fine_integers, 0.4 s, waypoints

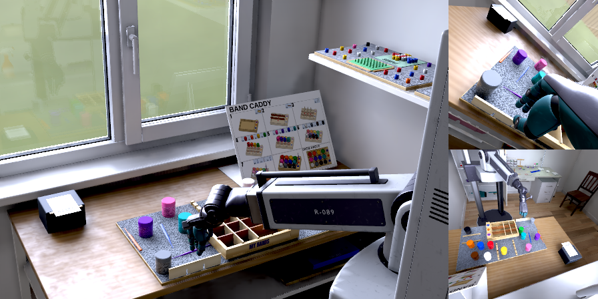R 619 93 84, 0 -2 -100, 95 -33 1, 13, tips 15 34 122, 24 61 123, 6 62 123, -8 31 78, -18 32 70. Base. Camera -386 1012 1000, 64 -65 -41, -70 -71 3
61889,9259,8380,25452,18142,-108,1253,1510,3393,12184,2395,6121,12262,600,6169,12313,-848,3130,7839,-1826,3234,7035,0,0,0

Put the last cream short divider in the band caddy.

61818,10235,7487,24884,19253,72,1257,1485,3331,12246,2396,6111,12286,598,6164,12315,-853,3138,7748,-1784,3278,7071,4,14,1
